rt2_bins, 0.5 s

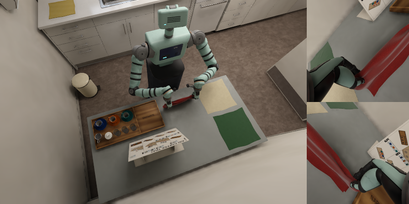R 397 -118 937, -35 0 -94, 94 2 -35, 0, tips 12 28 105, 18 40 105, 3 41 106. L 395 120 935, -36 0 -93, -93 -1 36, 0, tips 13 -33 104, 18 -42 105, 3 -41 105. Base. Camera 805 -366 2066, -38 11 -92, 31 95 -2

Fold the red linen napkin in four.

0 150 129 108 128 152 128 255 128 128 128 128 128 128 128 128 128 149 128 109 126 151 128 254 128 128 128 128 128 128 128 128 128 128 128 128
